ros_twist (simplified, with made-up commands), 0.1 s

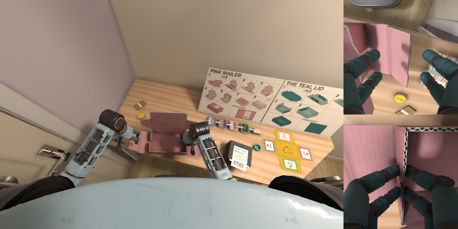R 352 -86 49, 8 15 -98, 0 99 15, 0, tips 19 -6 128, 19 7 129, -19 7 131, -19 -6 130. L 340 223 129, -1 -2 -100, 2 100 -2, 56, tips 19 37 131, 19 -36 131, -19 -36 131, -19 38 131. Base. Head 0 60. Camera 119 1 775, 50 0 -87, 0 -100 0

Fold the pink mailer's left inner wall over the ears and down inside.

right_twist: {linear: {x: 0.000, y: 0.000, z: 0.000}, angular: {x: 0.00, y: 0.00, z: 0.00}}
right_gripper: {position: 0.000}
right_thumb: {thumb_x: 0.000, thumb_y: 0.000, thumb_z: 0.000}
right_index: {index_x: 0.000, index_y: 0.000, index_z: 0.000}
right_middle: {middle_x: 0.000, middle_y: 0.000, middle_z: 0.000}
right_ring: {ring_x: 0.000, ring_y: 0.000, ring_z: 0.000}
left_twist: {linear: {x: 0.022, y: 0.143, z: -0.132}, angular: {x: 0.03, y: 0.01, z: 0.00}}
left_gripper: {position: 0.060}
left_thumb: {thumb_x: 0.000, thumb_y: 0.000, thumb_z: 0.000}
left_index: {index_x: 0.000, index_y: 0.000, index_z: 0.000}
left_middle: {middle_x: 0.000, middle_y: 0.000, middle_z: 0.000}
left_ring: {ring_x: 0.000, ring_y: 0.000, ring_z: 0.000}
cmd_vel: {linear: {x: 0.000, y: 0.000}, angular: {z: 0.00}}
head: {pan: 0.00, tilt: 0.00}
